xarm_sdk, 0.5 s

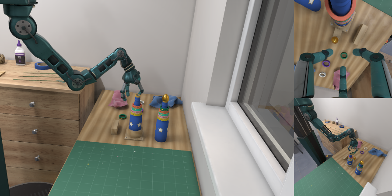R 575 -111 180, 0 0 -100, -71 70 0, 60, tips 0 -38 152, 33 19 152, -33 19 152. Base. Camera -141 -1241 759, 54 74 -40, 82 -56 9
arm.set_servo_cartesian([574.6, -110.7, 180.2, -179.9, -0.2, -134.4])
arm.set_gripper_position(344)
arm.move_thumb(0.0, -38.4, 151.9)
arm.move_index(33.0, 19.0, 152.2)
arm.move_middle(-33.1, 19.1, 152.1)
base.move(0.0, 0.0, 0.0)

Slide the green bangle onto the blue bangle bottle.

arm.set_servo_cartesian([588.6, -36.8, 80.3, -179.6, 0.0, -134.9])
arm.set_gripper_position(346)
arm.move_thumb(0.0, -38.1, 151.9)
arm.move_index(33.0, 19.2, 152.2)
arm.move_middle(-32.7, 18.6, 152.0)
base.move(0.3, 0.0, 0.0)
